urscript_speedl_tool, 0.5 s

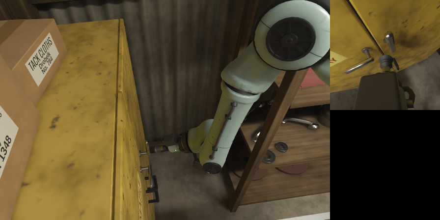R -56 623 415, -86 50 12, 14 0 99, 40. Camera 1467, -3 72 69, 100 4 0

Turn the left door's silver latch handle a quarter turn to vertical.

speedl(in_tool([-0.114, -0.167, 0.046, 0.00, 0.00, 0.00]), a=5)
rq_move(0)
